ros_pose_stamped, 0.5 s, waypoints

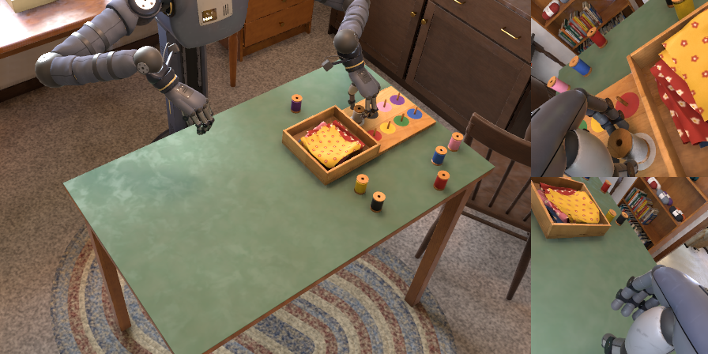R 472 -274 173, 7 5 -100, 81 57 9, 29, tips 15 25 124, 21 69 125, 4 69 125, -13 70 121, -27 72 110. L 587 235 61, 0 0 -100, -99 -16 0, 33, tips 15 -22 124, 24 -71 126, 6 -69 125, -10 -43 56, -22 -42 51. Base. Camera 1520 -838 1310, -52 40 -75, 57 82 4
right_pose: {position: {x: 0.4719, y: -0.2744, z: 0.1729}, orientation: {x: 0.460, y: 0.887, z: 0.039, w: 0.022}}
right_gripper: {position: 0.0295}
right_thumb: {thumb_x: 0.0151, thumb_y: 0.0246, thumb_z: 0.1241}
right_index: {index_x: 0.0211, index_y: 0.0690, index_z: 0.1254}
right_middle: {middle_x: 0.0038, middle_y: 0.0691, middle_z: 0.1249}
right_ring: {ring_x: -0.0128, ring_y: 0.0696, ring_z: 0.1213}
right_little: {little_x: -0.0273, little_y: 0.0720, little_z: 0.1095}
left_pose: {position: {x: 0.5868, y: 0.2354, z: 0.0608}, orientation: {x: -0.761, y: 0.649, z: -0.002, w: 0.001}}
left_gripper: {position: 0.0334}
left_thumb: {thumb_x: 0.0147, thumb_y: -0.0216, thumb_z: 0.1241}
left_index: {index_x: 0.0239, index_y: -0.0706, index_z: 0.1255}
left_middle: {middle_x: 0.0062, middle_y: -0.0693, middle_z: 0.1246}
left_ring: {ring_x: -0.0101, ring_y: -0.0430, ring_z: 0.0559}
left_little: {little_x: -0.0219, little_y: -0.0415, little_z: 0.0507}
base: {forward: 0.0000, left: 0.0000, turn_left: 0.000}

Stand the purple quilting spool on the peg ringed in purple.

right_gripper: {position: 0.0293}
right_thumb: {thumb_x: 0.0153, thumb_y: 0.0245, thumb_z: 0.1241}
right_index: {index_x: 0.0211, index_y: 0.0695, index_z: 0.1246}
right_little: {little_x: -0.0273, little_y: 0.0721, little_z: 0.1095}
left_gripper: {position: 0.0518}
left_thumb: {thumb_x: 0.0147, thumb_y: -0.0138, thumb_z: 0.1242}
left_index: {index_x: 0.0239, index_y: -0.0806, index_z: 0.1255}
left_middle: {middle_x: 0.0062, middle_y: -0.0803, middle_z: 0.1256}
left_ring: {ring_x: -0.0100, ring_y: -0.0419, ring_z: 0.0640}
left_little: {little_x: -0.0221, little_y: -0.0396, little_z: 0.0570}
base: {forward: 0.0001, left: 0.0000, turn_left: 0.000}
